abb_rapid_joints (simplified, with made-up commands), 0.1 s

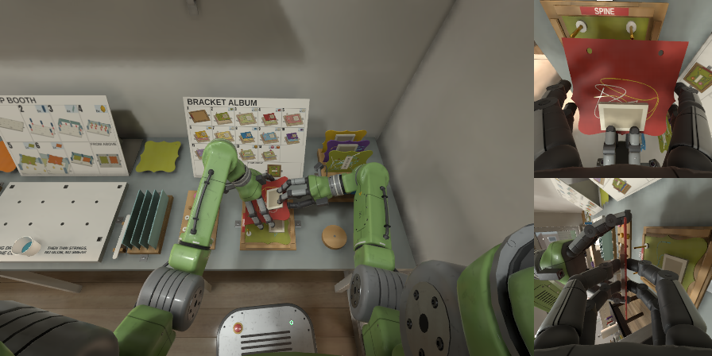R joints 18 -29 75 40 106 -123 124, 451 -84 141, 8 90 -43, -4 -42 -90, 2, tips 18 -8 145, 18 10 146, -18 10 146, -18 -8 146. L joints -18 -14 57 64 69 -125 -118, 455 -37 113, -4 -43 -90, 100 -9 0, 126, tips 18 78 145, 18 -80 143, -18 -79 144, -18 79 144. Torso joints 760. Base. Head -5 57. Camera 103 -7 794, 54 -5 -84, -9 -100 0
T_ROB_R: MoveAbsJ [17.9,-28.9,75.0,39.6,106.4,-123.4,123.6], v10, fine, tool0;
T_ROB_R: g_MoveTo 1.9;
T_ROB_R: Set_thumb [18.4,-8.0,145.4];
T_ROB_R: Set_index [18.4,10.0,145.6];
T_ROB_R: Set_middle [-18.4,9.9,146.2];
T_ROB_R: Set_ring [-18.4,-7.9,145.7];
T_ROB_L: MoveAbsJ [-18.1,-13.7,57.1,63.6,69.0,-124.5,-117.7], v10, fine, tool0;
T_ROB_L: g_MoveTo 126.1;
T_ROB_L: Set_thumb [18.4,78.0,144.6];
T_ROB_L: Set_index [18.4,-79.8,143.1];
T_ROB_L: Set_middle [-18.4,-79.3,143.7];
T_ROB_L: Set_ring [-18.4,78.8,143.8];
Set_torso [760.3];
Set_base [0.0,0.0,0.0];
Set_head [-5.1,56.9];

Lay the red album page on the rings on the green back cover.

T_ROB_R: g_MoveTo 0.0;
T_ROB_R: Set_thumb [18.4,11.2,134.8];
T_ROB_R: Set_index [18.4,-18.7,128.7];
T_ROB_R: Set_middle [-18.4,-21.5,127.4];
T_ROB_R: Set_ring [-18.4,22.0,127.8];
T_ROB_L: Set_thumb [18.4,70.7,147.1];
T_ROB_L: Set_index [18.4,-73.2,145.6];
T_ROB_L: Set_middle [-18.4,-72.7,145.7];
T_ROB_L: Set_ring [-18.4,72.3,145.7];
Set_base [-0.1,0.0,0.0];
